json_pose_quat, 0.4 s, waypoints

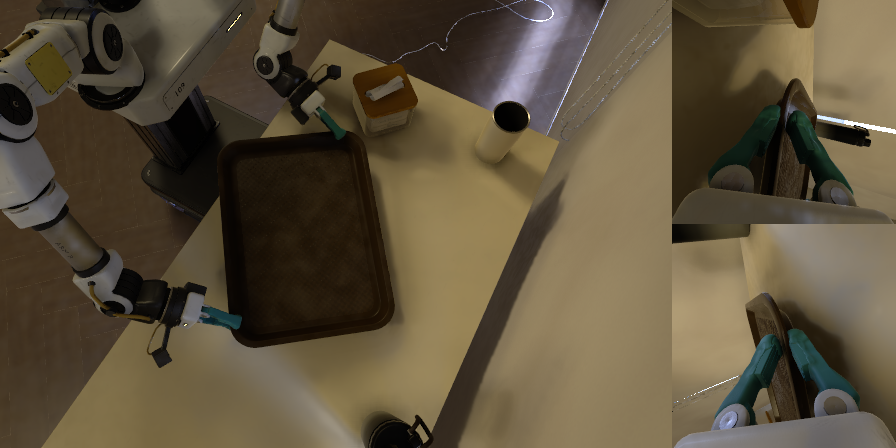R 495 -449 74, 85 26 -46, -38 -30 -87, 5. L 472 -15 75, 90 -20 -39, 29 -38 88, 6. Camera 711 -448 879, -17 30 -94, 87 49 0
{"right": {"position": [0.495, -0.449, 0.074], "rotation": [0.389, -0.728, 0.447, -0.344], "gripper": 0.005}, "left": {"position": [0.472, -0.015, 0.075], "rotation": [0.373, 0.725, 0.411, 0.408], "gripper": 0.006}}

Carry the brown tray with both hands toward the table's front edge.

{"right": {"position": [0.457, -0.414, 0.055], "rotation": [0.389, -0.721, 0.457, -0.348], "gripper": 0.000}, "left": {"position": [0.446, 0.020, 0.055], "rotation": [0.377, 0.730, 0.403, 0.404], "gripper": 0.000}}
